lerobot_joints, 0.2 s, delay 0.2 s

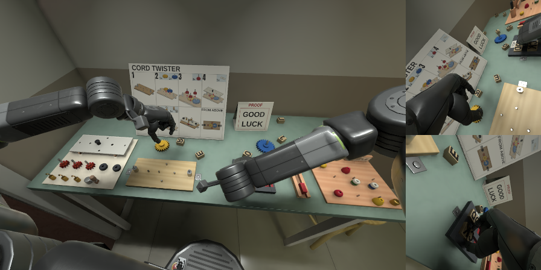R joints 102 9 -120 124 -127 97 -81, 367 -71 31, 7 -49 -87, 98 19 -2, 17, tips 15 25 124, 15 68 125, 6 45 62, -10 43 56, -22 42 51. L joints 93 76 -86 130 77 -61 29, 397 241 144, 0 0 -100, -88 48 0, 24, tips 16 -20 124, 16 -73 125, 6 -43 74, -10 -40 66, -21 -39 59. Torso joints 307. Base. Head 14 45. Camera 85 22 525, 66 17 -73, 25 -97 -1
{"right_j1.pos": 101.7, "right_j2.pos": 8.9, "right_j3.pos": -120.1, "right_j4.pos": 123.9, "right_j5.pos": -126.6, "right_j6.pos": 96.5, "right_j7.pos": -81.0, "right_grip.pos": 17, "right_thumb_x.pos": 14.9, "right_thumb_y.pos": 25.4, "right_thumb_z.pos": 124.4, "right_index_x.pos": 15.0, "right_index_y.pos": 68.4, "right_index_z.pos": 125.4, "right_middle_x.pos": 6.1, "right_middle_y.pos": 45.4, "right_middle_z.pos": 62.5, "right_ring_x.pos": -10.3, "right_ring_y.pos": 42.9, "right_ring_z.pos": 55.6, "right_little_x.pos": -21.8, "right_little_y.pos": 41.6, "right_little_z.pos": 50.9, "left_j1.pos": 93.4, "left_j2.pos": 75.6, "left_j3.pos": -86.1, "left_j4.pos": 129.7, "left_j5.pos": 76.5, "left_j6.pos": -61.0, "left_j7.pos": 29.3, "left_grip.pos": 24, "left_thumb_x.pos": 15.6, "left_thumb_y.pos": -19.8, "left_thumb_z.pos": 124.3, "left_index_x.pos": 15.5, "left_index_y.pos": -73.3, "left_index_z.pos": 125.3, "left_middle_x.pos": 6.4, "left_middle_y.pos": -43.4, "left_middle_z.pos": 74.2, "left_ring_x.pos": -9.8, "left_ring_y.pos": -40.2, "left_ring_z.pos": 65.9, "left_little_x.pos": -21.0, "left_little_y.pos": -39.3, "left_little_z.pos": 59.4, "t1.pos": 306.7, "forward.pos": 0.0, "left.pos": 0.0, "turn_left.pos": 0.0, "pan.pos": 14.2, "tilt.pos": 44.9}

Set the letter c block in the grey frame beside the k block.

{"right_j1.pos": 102.1, "right_j2.pos": 9.1, "right_j3.pos": -119.8, "right_j4.pos": 124.0, "right_j5.pos": -126.3, "right_j6.pos": 96.5, "right_j7.pos": -81.4, "right_grip.pos": 24, "right_thumb_x.pos": 14.9, "right_thumb_y.pos": 19.2, "right_thumb_z.pos": 124.4, "right_index_x.pos": 14.8, "right_index_y.pos": 73.5, "right_index_z.pos": 125.4, "right_middle_x.pos": 6.1, "right_middle_y.pos": 44.4, "right_middle_z.pos": 64.5, "right_ring_x.pos": -10.7, "right_ring_y.pos": 42.4, "right_ring_z.pos": 56.0, "right_little_x.pos": -21.8, "right_little_y.pos": 40.6, "right_little_z.pos": 51.9, "left_j1.pos": 93.4, "left_j2.pos": 75.6, "left_j3.pos": -86.1, "left_j4.pos": 129.7, "left_j5.pos": 76.5, "left_j6.pos": -61.0, "left_j7.pos": 29.3, "left_grip.pos": 25, "left_thumb_x.pos": 15.9, "left_thumb_y.pos": -20.0, "left_thumb_z.pos": 124.3, "left_index_x.pos": 15.4, "left_index_y.pos": -73.4, "left_index_z.pos": 125.3, "left_middle_x.pos": 6.4, "left_middle_y.pos": -43.4, "left_middle_z.pos": 74.4, "left_ring_x.pos": -9.9, "left_ring_y.pos": -40.3, "left_ring_z.pos": 65.7, "left_little_x.pos": -20.8, "left_little_y.pos": -39.3, "left_little_z.pos": 59.4, "t1.pos": 306.7, "forward.pos": 0.0, "left.pos": 0.1, "turn_left.pos": 0.0, "pan.pos": 14.1, "tilt.pos": 44.9}
